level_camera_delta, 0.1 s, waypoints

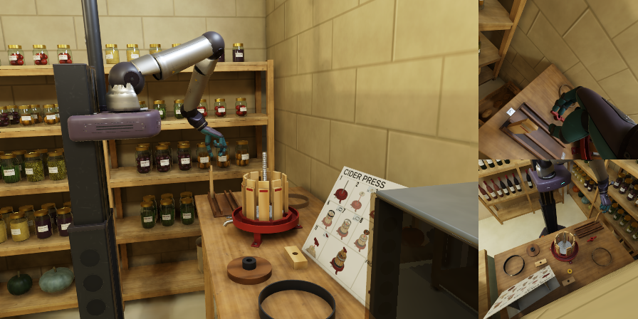R -118 292 1568, 3 99 -13, 96 0 29, 25, tips 15 27 125, 24 67 126, 7 67 126, -9 40 66, -21 39 59. Base. Camera 515, -1 20 98, 100 3 0

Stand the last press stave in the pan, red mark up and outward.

R471534517499511500501t500499500i500500500m500500500r500501500l499500498 B500500500
